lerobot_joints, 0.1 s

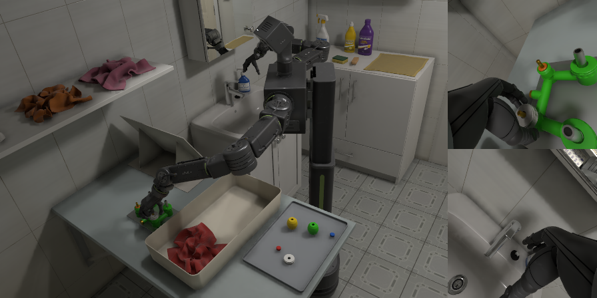R joints 91 130 -81 127 -100 64 -155, 273 -536 207, 0 0 -100, 90 -43 0, 81, tips 13 -10 103, 18 89 104, 3 90 105, -11 90 102, -24 88 86. L joints 100 76 -119 87 66 -42 47, 539 504 65, -2 -1 -100, -93 -36 2, 41, tips 13 -12 104, 20 -66 105, 6 -66 105, -8 -36 50, -19 -35 45. Torso joints 739. Base. Camera -35 1464 1038, 22 -80 -55, -98 -18 -11
{"right_j1.pos": 91.5, "right_j2.pos": 130.4, "right_j3.pos": -81.3, "right_j4.pos": 127.2, "right_j5.pos": -99.8, "right_j6.pos": 64.3, "right_j7.pos": -154.7, "right_grip.pos": 100, "right_thumb_x.pos": 12.6, "right_thumb_y.pos": -10.4, "right_thumb_z.pos": 103.3, "right_index_x.pos": 17.7, "right_index_y.pos": 89.0, "right_index_z.pos": 104.3, "right_middle_x.pos": 3.3, "right_middle_y.pos": 89.6, "right_middle_z.pos": 105.3, "right_ring_x.pos": -10.5, "right_ring_y.pos": 89.9, "right_ring_z.pos": 102.2, "right_little_x.pos": -23.7, "right_little_y.pos": 87.9, "right_little_z.pos": 85.8, "left_j1.pos": 99.5, "left_j2.pos": 75.6, "left_j3.pos": -119.3, "left_j4.pos": 86.9, "left_j5.pos": 66.5, "left_j6.pos": -41.8, "left_j7.pos": 47.1, "left_grip.pos": 51, "left_thumb_x.pos": 13.1, "left_thumb_y.pos": -12.2, "left_thumb_z.pos": 104.4, "left_index_x.pos": 20.4, "left_index_y.pos": -65.6, "left_index_z.pos": 105.3, "left_middle_x.pos": 5.8, "left_middle_y.pos": -65.6, "left_middle_z.pos": 105.0, "left_ring_x.pos": -8.2, "left_ring_y.pos": -35.5, "left_ring_z.pos": 49.6, "left_little_x.pos": -18.6, "left_little_y.pos": -34.8, "left_little_z.pos": 44.8, "t1.pos": 738.7, "forward.pos": 0.0, "left.pos": 0.0, "turn_left.pos": 0.0}

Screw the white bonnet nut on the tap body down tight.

{"right_j1.pos": 91.5, "right_j2.pos": 130.3, "right_j3.pos": -81.4, "right_j4.pos": 127.2, "right_j5.pos": -99.8, "right_j6.pos": 64.3, "right_j7.pos": -154.8, "right_grip.pos": 100, "right_thumb_x.pos": 12.5, "right_thumb_y.pos": -10.3, "right_thumb_z.pos": 103.3, "right_index_x.pos": 17.8, "right_index_y.pos": 89.0, "right_index_z.pos": 104.3, "right_middle_x.pos": 3.3, "right_middle_y.pos": 89.6, "right_middle_z.pos": 105.3, "right_ring_x.pos": -10.6, "right_ring_y.pos": 89.9, "right_ring_z.pos": 102.2, "right_little_x.pos": -23.7, "right_little_y.pos": 87.8, "right_little_z.pos": 85.8, "left_j1.pos": 97.4, "left_j2.pos": 69.2, "left_j3.pos": -117.3, "left_j4.pos": 87.7, "left_j5.pos": 54.0, "left_j6.pos": -62.9, "left_j7.pos": 87.2, "left_grip.pos": 51, "left_thumb_x.pos": 12.7, "left_thumb_y.pos": -11.7, "left_thumb_z.pos": 104.4, "left_index_x.pos": 19.6, "left_index_y.pos": -66.2, "left_index_z.pos": 105.3, "left_middle_x.pos": 5.8, "left_middle_y.pos": -65.7, "left_middle_z.pos": 104.9, "left_ring_x.pos": -8.2, "left_ring_y.pos": -33.8, "left_ring_z.pos": 53.3, "left_little_x.pos": -18.6, "left_little_y.pos": -33.8, "left_little_z.pos": 46.8, "t1.pos": 738.8, "forward.pos": -0.1, "left.pos": 0.0, "turn_left.pos": 0.0}
